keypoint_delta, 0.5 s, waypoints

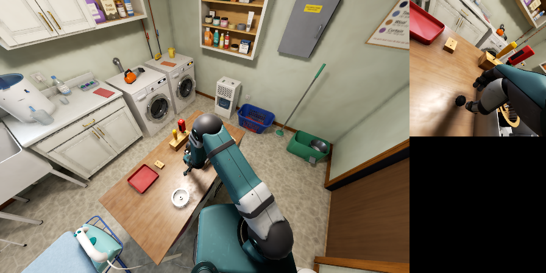R -112 874 450, 0 100 1, -55 -1 84, 38, tips 15 20 125, 24 73 125, 6 74 125. Base. Camera 955, 0 78 63, 100 0 0

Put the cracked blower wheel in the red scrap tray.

R558458587495500490509501508t500500500i500500500m500501500 B500500500
